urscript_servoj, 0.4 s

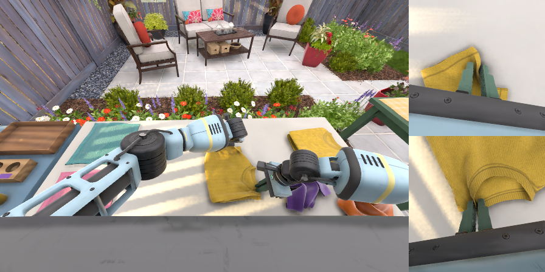R joints 83 64 -96 125 -111 56 -25, 341 -216 804, 1 32 -95, 100 -3 0, 6. L joints 88 -14 -95 48 -132 67 72, 578 -114 797, 42 -1 -91, -2 -100 0, 14. Torso joints 454. Base. Head 0 52. Camera 160 0 1363, 62 0 -78, 0 -100 0
servoj([1.4491, 1.1113, -1.6783, 2.1822, -1.9312, 0.9713, -0.4396]) # right
rq_move(241) # right
servoj([1.5397, -0.2414, -1.6562, 0.8372, -2.2966, 1.1622, 1.2540]) # left
rq_move(222) # left
set_torso([0.454])
set_base([0.000, 0.000, 0.0000])
set_head([-0.0012, 0.8990])

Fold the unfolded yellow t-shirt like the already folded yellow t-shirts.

rq_move(248) # right
servoj([1.5387, -0.2401, -1.6573, 0.8384, -2.2978, 1.1612, 1.2552]) # left
rq_move(238) # left
set_head([0.0013, 0.8983])
